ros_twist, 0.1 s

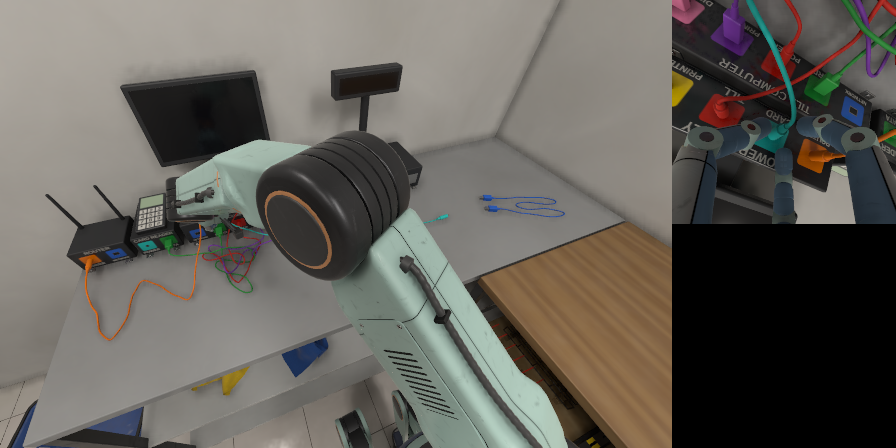R 645 299 116, 70 -1 -72, 0 100 -1, 28, tips 0 -22 146, 20 11 147, -19 11 146. Base. Head -21 47. Camera 57 182 603, 64 -24 -73, -35 -94 0

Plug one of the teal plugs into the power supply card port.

twist: {linear: {x: 0.017, y: 0.002, z: -0.017}, angular: {x: 0.00, y: 0.00, z: 0.00}}
gripper: {position: 0.028}
thumb: {thumb_x: 0.000, thumb_y: 0.000, thumb_z: 0.000}
index: {index_x: 0.000, index_y: 0.000, index_z: 0.000}
middle: {middle_x: 0.000, middle_y: 0.000, middle_z: 0.000}
cmd_vel: {linear: {x: 0.000, y: 0.000}, angular: {z: 0.00}}
head: {pan: 0.00, tilt: 0.00}
